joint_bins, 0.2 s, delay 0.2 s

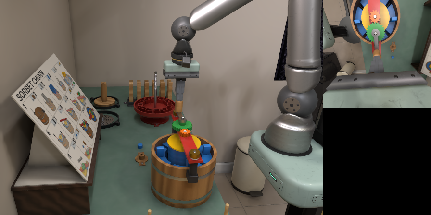R joints 49 4 34 121 -3 55 75, 402 -105 284, 0 0 -100, 100 2 0, 0. Torso joints 534. Base. Camera 596 734 632, -14 -90 -41, -99 14 3

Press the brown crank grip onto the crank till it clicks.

127 130 128 129 127 126 129 0 128 128 128 128
